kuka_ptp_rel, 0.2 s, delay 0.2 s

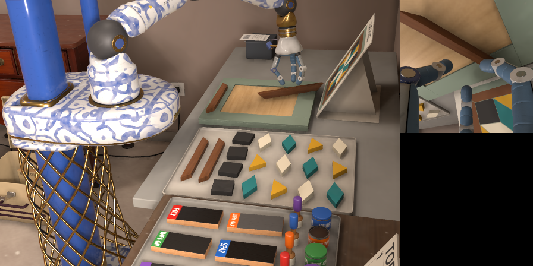R joints -61 70 -34 53 22 65 13, 513 412 880, 11 -17 -98, 91 42 3, 45, tips 0 -30 146, 26 15 147, -26 16 147. Torso joints 586. Base. Camera 718 -1303 1594, -27 84 -46, 96 27 -7

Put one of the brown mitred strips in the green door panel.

PTP_REL {A1 1.58, A2 4.60, A3 0.04, A4 -9.98, A5 -3.31, A6 5.81, A7 -5.77}
GRIP(45.0)
